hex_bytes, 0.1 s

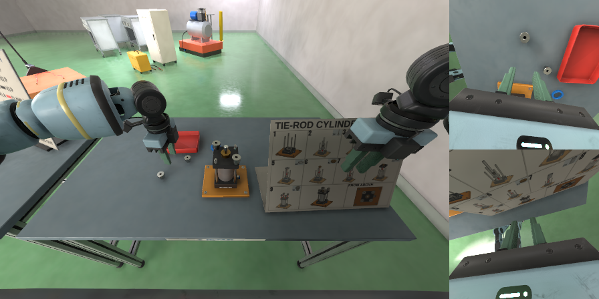R 311 282 224, -1 100 0, 100 1 -7, 26. L -188 380 347, 0 100 0, 11 0 99, 36. Base. Head 0 45. Camera 502, 0 71 71, 100 0 0

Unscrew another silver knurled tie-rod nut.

800800800800800800C4674B85875880280FAA3AC7800800800800800
